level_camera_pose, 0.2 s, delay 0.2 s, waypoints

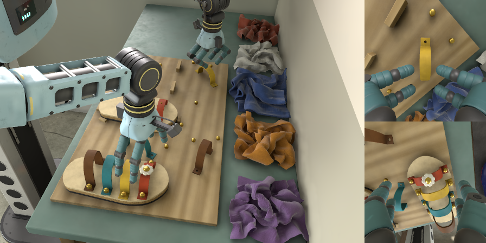R -68 547 468, 0 100 -1, -46 -1 -89, 112, tips 19 -66 131, 19 65 132, -19 65 131, -19 -65 132. L 109 599 905, 0 100 0, 85 0 53, 30, tips 18 23 109, 19 -23 109, -19 -23 109, -19 23 109. Base. Camera 663, 3 69 72, 100 -4 0
R483637367500600499454499411112t500500500i500500500m500500500r500500500 L527650476500600500585500553030t500500500i500500500m500500500r500500500 B500500500

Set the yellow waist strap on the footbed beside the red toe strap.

R483637367500600500454499411100t500510500i500491500m500491500r500509500 L527650476500600500585500552030i500501500m500500499
